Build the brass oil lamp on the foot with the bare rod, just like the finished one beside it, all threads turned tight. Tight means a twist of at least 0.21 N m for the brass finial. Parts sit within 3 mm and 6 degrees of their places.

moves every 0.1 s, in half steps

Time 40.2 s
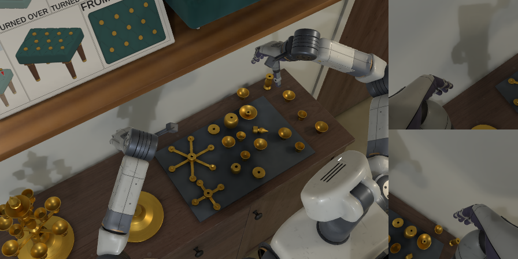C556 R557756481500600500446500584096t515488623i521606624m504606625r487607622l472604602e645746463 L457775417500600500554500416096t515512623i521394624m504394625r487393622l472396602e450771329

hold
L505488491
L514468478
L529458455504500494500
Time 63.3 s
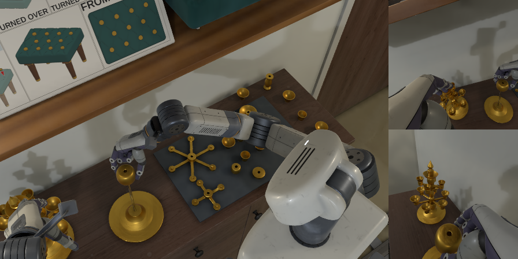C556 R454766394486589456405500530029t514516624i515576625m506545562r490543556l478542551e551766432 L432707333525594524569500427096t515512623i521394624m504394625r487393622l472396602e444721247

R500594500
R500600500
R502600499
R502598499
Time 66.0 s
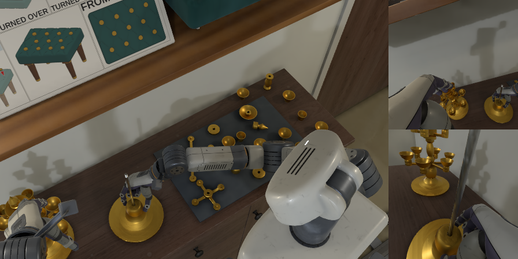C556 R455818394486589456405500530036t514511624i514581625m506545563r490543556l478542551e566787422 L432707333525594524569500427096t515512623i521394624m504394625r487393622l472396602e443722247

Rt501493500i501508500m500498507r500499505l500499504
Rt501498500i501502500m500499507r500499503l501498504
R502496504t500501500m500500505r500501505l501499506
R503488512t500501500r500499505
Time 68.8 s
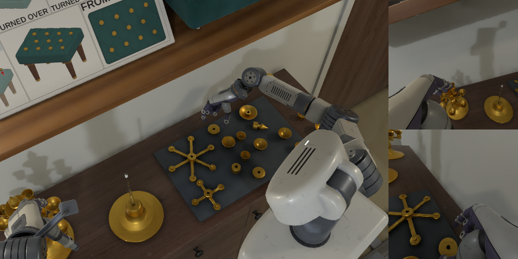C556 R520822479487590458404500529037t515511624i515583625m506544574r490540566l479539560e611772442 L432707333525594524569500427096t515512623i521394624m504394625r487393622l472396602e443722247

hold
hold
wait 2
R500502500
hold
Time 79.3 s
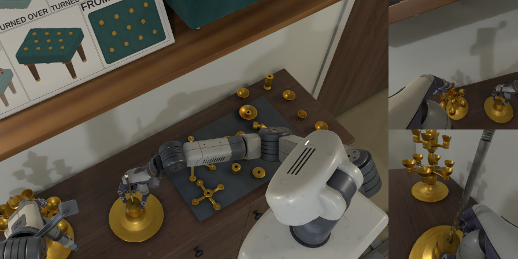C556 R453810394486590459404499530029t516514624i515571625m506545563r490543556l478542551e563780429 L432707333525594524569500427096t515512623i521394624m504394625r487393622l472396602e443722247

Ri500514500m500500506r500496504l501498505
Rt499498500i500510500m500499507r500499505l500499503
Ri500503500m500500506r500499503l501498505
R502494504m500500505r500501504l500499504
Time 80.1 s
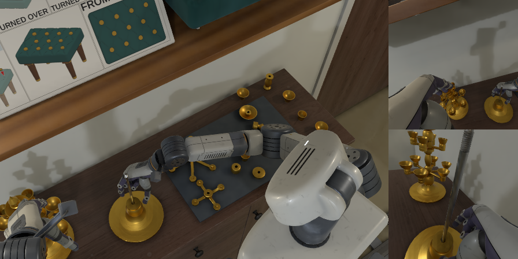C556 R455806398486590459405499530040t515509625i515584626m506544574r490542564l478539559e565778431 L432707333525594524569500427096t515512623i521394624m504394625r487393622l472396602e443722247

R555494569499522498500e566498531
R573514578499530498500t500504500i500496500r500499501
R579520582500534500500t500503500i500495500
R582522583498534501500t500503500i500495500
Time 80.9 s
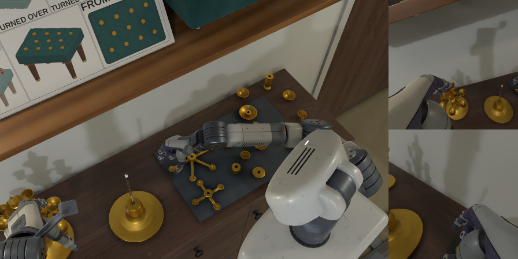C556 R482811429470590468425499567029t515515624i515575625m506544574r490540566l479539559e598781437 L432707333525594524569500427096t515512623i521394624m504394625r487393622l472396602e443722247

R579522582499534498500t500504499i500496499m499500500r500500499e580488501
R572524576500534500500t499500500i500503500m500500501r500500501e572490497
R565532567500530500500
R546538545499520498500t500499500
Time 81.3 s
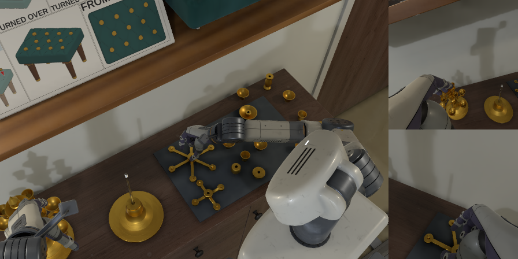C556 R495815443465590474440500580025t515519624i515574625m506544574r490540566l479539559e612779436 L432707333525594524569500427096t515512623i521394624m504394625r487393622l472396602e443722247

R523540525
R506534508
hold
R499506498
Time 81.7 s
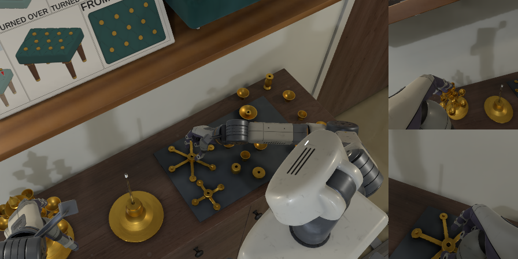C556 R500822447464590476445500584027t515518624i515576625m506544574r490540566l479539559e614780435 L432707333525594524569500427096t515512623i521394624m504394625r487393622l472396602e443722247

hold
hold
R500512500501502502500
R500524500
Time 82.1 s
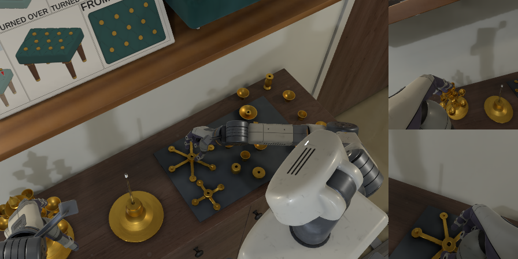C556 R500824447463590476446500584027t515518624i515576625m506544574r490540566l479539559e615780434 L432707333525594524569500427096t515512623i521394624m504394625r487393622l472396602e443722247

R500532500
R498530501
R498530501
R500526500
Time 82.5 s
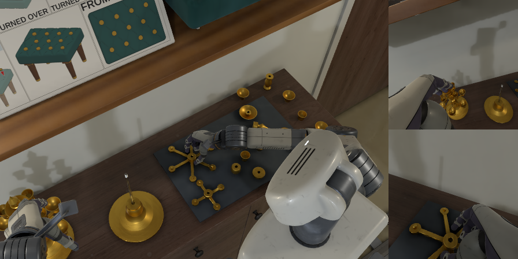C556 R499829448463590476446500584027t515518624i515576625m506544574r490540566l479539559e614783432 L432707333525594524569500427096t515512623i521394624m504394625r487393622l472396602e443722247

R500520500
R500512500
hold
hold
Rt499505500i499496500
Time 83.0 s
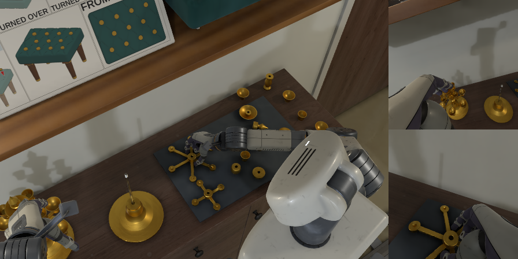C556 R500831448463590476446500584027t516518624i515576625m506544574r490540566l479539559e614783432 L432707333525594524569500427096t515512623i521394624m504394625r487393622l472396602e443722247

hold
Ri500496500
Rt499504500i500495500
Ri500495500
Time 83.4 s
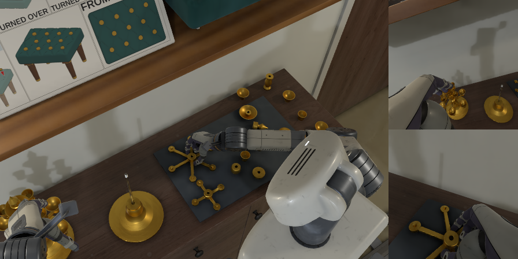C556 R499831447463590476446500584022t515521624i515572625m506544574r490540566l479539559e614783432 L432707333525594524569500427096t515512623i521394624m504394625r487393622l472396602e443722247

R500506500i500495500
Rt499504500i500495500
Ri500494500
Rt499505500i500494500
Rt499500500i500493500
Ri501492499
Rt500506499i501491498r500500499
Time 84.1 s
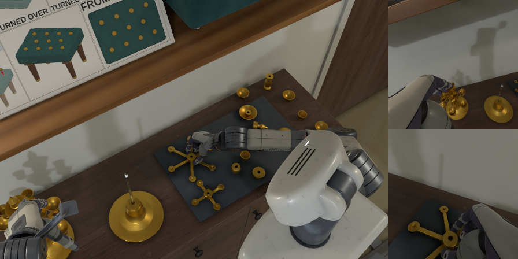C556 R499831448462590477446499584019t515521625i515566626m506544574r490540566l479539559e614783432 L432707333525594524569500427096t515512623i521394624m504394625r487393622l472396602e443722247

R501506497t500509498i501490497m500500498r500500498l500500499
R501496497t500510498m500500497r500500497l500500498
R501482497
R494456496500498500500t500509499i501490498m500500498l500500498
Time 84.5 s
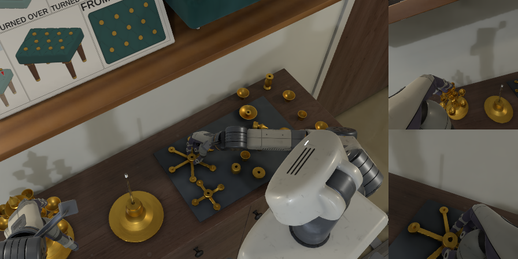C556 R500830447463590476446500584015t515524624i515565625m507544572r490540564l479539558e614783432 L432707333525594524569500427096t515512623i521394624m504394625r487393622l472396602e443722247

R486432493500496500500t501510498i502490497m500500498r500501498
R465414483500492500500t502511498i502489497m500500498l500501498e469476528
R448416474500488500500t501507498i501494498m500500498r500501498
R431414467500484500500t500505499i500495499m500500498
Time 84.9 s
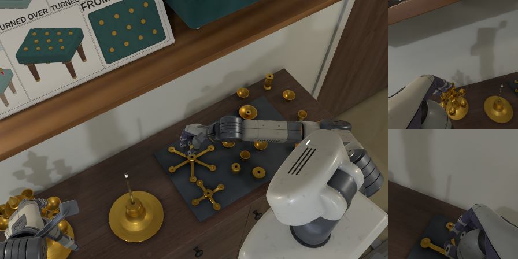C556 R492814444464590475441499581000t516535622i517553622m507544569r490541562l478540556e609779436 L432707333525594524569500427096t515512623i521394624m504394625r487393622l472396602e444721247

R425414463500480500500t499497502i499504503m500500505r500499504l501499504
R423412464500480500500t499497503
R445436473500486500500t499499502i499503502
R473468486t499503501i500497501l500500501
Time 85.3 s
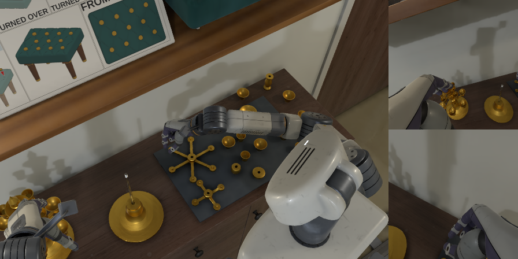C556 R480799437468590471432499574002t515534624i516556625m507544574r490540566l479539560e594777440 L432707333525594524569500427096t515512623i521394624m504394625r487393622l472396602e444721247

Rt500505500
Rt500505500i501495500
R500498500t500505500
R500488500t500505500
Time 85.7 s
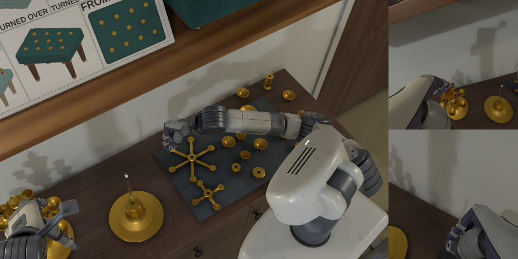C556 R480799437467590471432500574000t515539625i517552626m507544574r490540566l479539560e593776440 L432707333525594524569500427096t515512623i521394624m504394625r487393622l472396602e444721247

R500476500t500505500
R509476505500502500500t501512496i502487495m500500499r500500499l500500499
R523488511500504500500t502517493i503481492m500500497r500500498l500500498
R543524520500510500500t501507496i501491496m500500498r500500499l500500499
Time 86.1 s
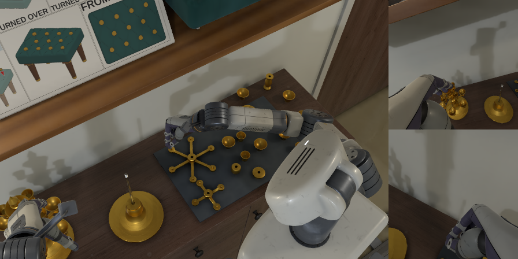C556 R482795438467590471434499575000t515541624i517550625m507544573r490540564l479539558e594775441 L432707333525594524569500427096t515512623i521394624m504394625r487393622l472396602e444721247

R559558527500514500500t500489500i498514502m499500500
R567582530500516500500t500478501i498524501m500500502r500500502l500500501
R568584532500516500500t500477501i499522501m500500502
R559582527500514500500i499516499
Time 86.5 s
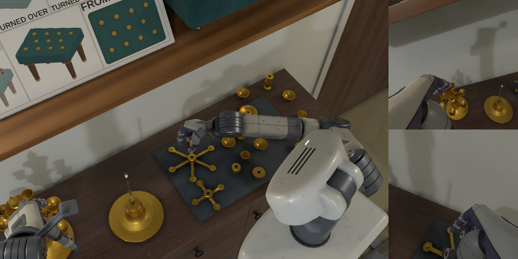C556 R495810445464590475442500581022t515521625i515572626m506544574r490540566l478539559e608778438 L432707333525594524569500427096t515512623i521394624m504394625r487393622l472396602e444721247

R548578521500512500500t500494499
R528566513
R512548506i500501500e512506492
R501526502i500499500
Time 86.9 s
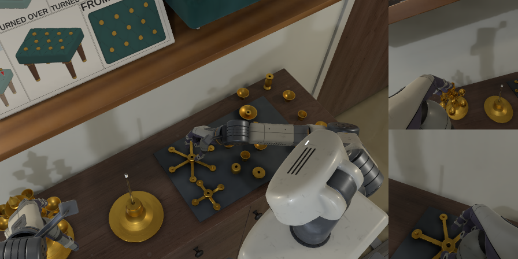C556 R500822447463590476445500584028t515518624i515577626m506544574r490540566l478539559e615780434 L432707333525594524569500427096t515512623i521394624m504394625r487393622l472396602e444721247

hold
hold
hold
R500512500
R500524500499500498500
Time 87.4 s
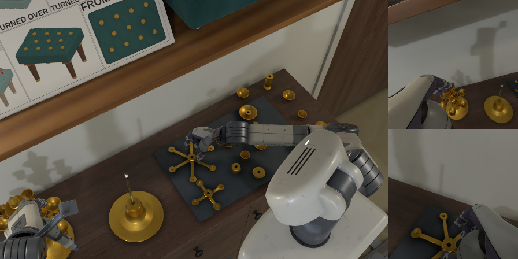C556 R500824447463590476445500584027t515518624i515576626m506544574r490540566l478539559e615781434 L432707333525594524569500427096t515512623i521394624m504394625r487393622l472396602e443722247

R499532498
R499530498
R499530498
R502528499
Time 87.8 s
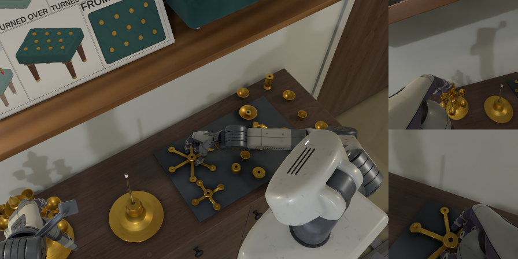C556 R500830447464590476445500584027t515518624i515576626m506544574r490540566l478539559e614783432 L432707333525594524569500427096t515512623i521394624m504394625r487393622l472396602e443722247

R500518500
R500512500
R500506500
hold
Rt500505501i500494500
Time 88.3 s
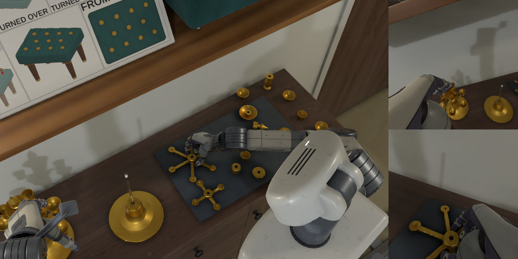C556 R500831447463590476445500584027t515518624i515575626m506544574r490540566l478539559e614783431 L432707333525594524569500427096t515512623i521394624m504394625r487393622l472396602e443722247

hold
Rt500505500
Rt500506500i500494500
Rt500507500i500494500
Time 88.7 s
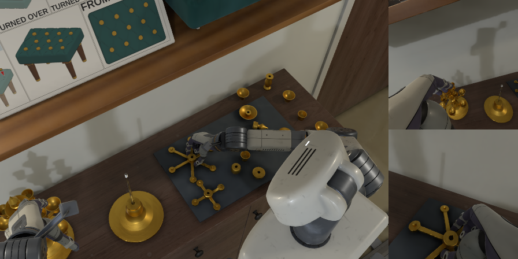C556 R500831447464590476445500584021t516521625i515570626m506544574r490540566l478539559e614783432 L432707333525594524569500427096t515512623i521394624m504394625r487393622l472396602e443722247

Ri500493500
Rt499507499i500492499
Rt500509499i501491499
Ri501491499
Ri501491499
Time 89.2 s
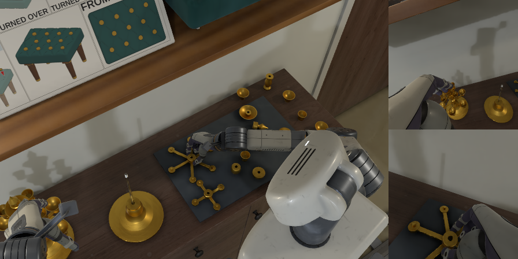C556 R500831447463590476445500584016t516524625i515566627m506544574r490540566l478539559e614783431 L432707333525594524569500427096t515512623i521394624m504394625r487393622l472396602e443722247

Rt499509499i500495499
Rt500510498i502489497
Rt501522493i504476492m500500497r500500498l501500499
Rt503534487i507465485r500500497l501500497
Rt503537485i507462482m500500497
R502496499m500500497r500500497
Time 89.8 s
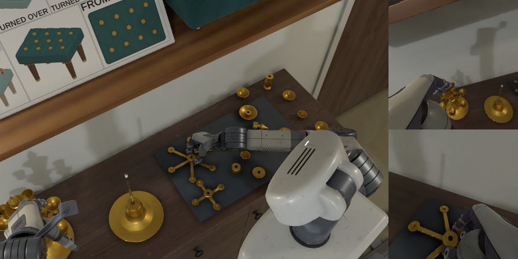C556 R499831447463590476445500584013t516526625i515565626m507544571r490540563l479539557e614783431 L432707333525594524569500427096t515512623i521394624m504394625r487393622l472396602e443722247

R502484499m500500497r500500497l501501498
R498460496m500500497l501501498
R491432491498498501500m500500497r500500497l500500498
R481414474501492502500m500500497r500500497l500500498
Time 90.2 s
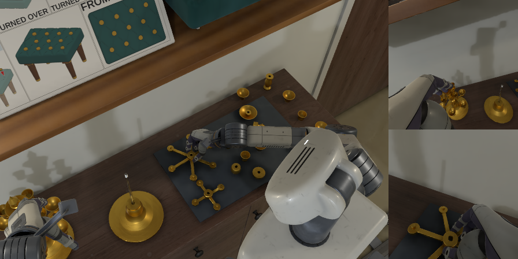C556 R499825446464590475445501584013t514526625i515565626m507544568r490540561l479540554e614782433 L432707333525594523569500427096t515512623i521394624m504394625r487393622l472396602e443722247

R470408457500488500500
R461406441500484500500m500500497r500501498l500501498e458484524
R457408438500482500500e449484524
R456410435500480500500e444484522
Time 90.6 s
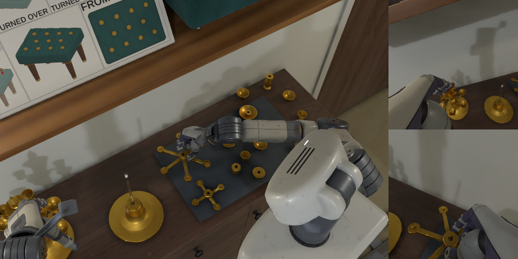C556 R491806434467590472436500577013t514526625i515565626m507544564r491541558l479541552e607779437 L432707333525594524569500427096t515512623i521394624m504394625r487393622l472396602e443722247

R456408435500480500500t506536486m500501498r499501499l500501499
R457410434500482500500
R457410434500482500500
R456410435498482501500t505536485i507464483r500501499
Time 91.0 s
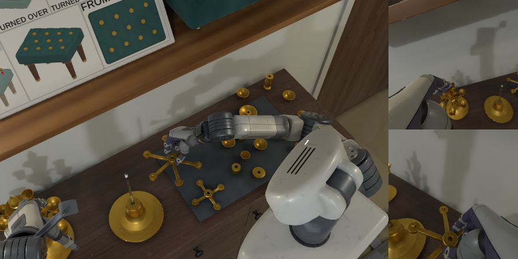C556 R483789421471590468427500568014t515526625i515564626m507545563r490541557l478542551e593777440 L432707333525594523569500427096t515512623i521394624m504394625r487393622l472396602e444721247

R456410437498480501500
R456410437500480500500
R456412437500482500500
R450410437500482500500e406456503
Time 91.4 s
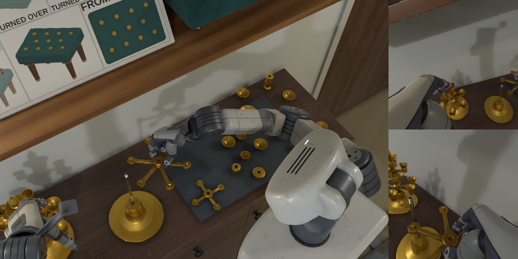C556 R474772409475590464419501558014t515526625i515565626m507545563r490542556l478542551e575771441 L432707333525594523569500427096t515512623i521394624m504394625r487393622l472396602e444721247

R446418444500482500500e411452498
R432428459501482502500e412452491
R419442474499482503500e417456484
R429460490498486501500
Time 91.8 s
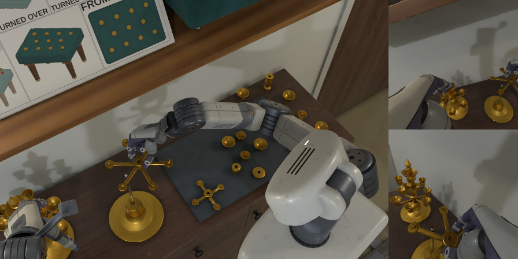C556 R461760401479590461412500548014t515526625i515565626m507545563r490542556l478542551e558762440 L432707333525594524569500427096t515512623i521394624m504394625r487393622l472396602e443722247

R447474496498492501500
R474486501500496500500
hold
hold
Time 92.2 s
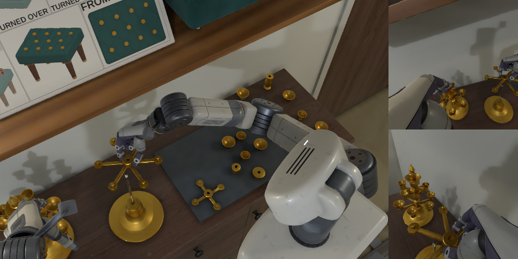C556 R456758401481590461411501545014t515526625i515565626m507545563r490542556l478542551e552758438 L432707333525594524569500427096t515512623i521394624m504394625r487393622l472396602e443722247

R502496499
Rt506536486r500501499
R499496498
R499498494
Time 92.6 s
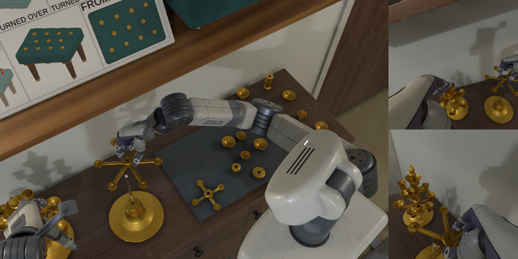C556 R455758401480590461411501545014t516526625i515565626m507545563r490543556l478542551e552759438 L432707333525594524569500427096t515512623i521394624m504394625r487393622l472396602e443722247

R497498484
R496498473
R495498467
R493502468
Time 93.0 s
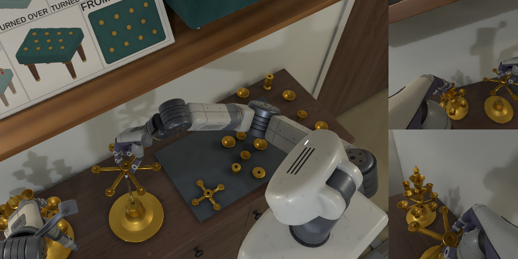C556 R454758396480590461411500545014t516526625i515565626m507545563r490543556l478542551e550759436 L432707333525594524569500427096t515512623i521394624m504394625r487393622l472396602e443722247

R496506478
R498508487
R501510497
R501510502
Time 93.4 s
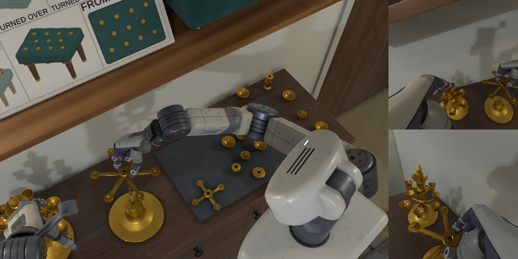C556 R454760394480590461411500545014t516526625i515565626m507545563r490543556l478542551e549760435 L432707333525594524569500427096t515512623i521394624m504394625r487393622l472396602e443722247

R501510502
R500506500
hold
hold
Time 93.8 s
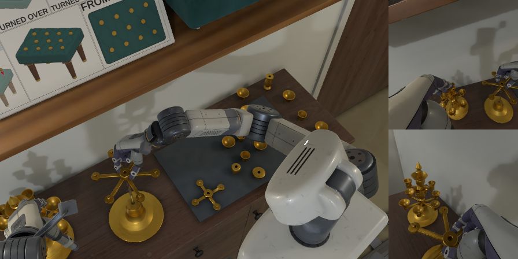C556 R454762394480590461411501545014t516526625i515565626m507545563r490543556l478542551e549761435 L432707333525594524569500427096t515512623i521394624m504394625r487393622l472396602e443722247

hold
hold
hold
R501496497
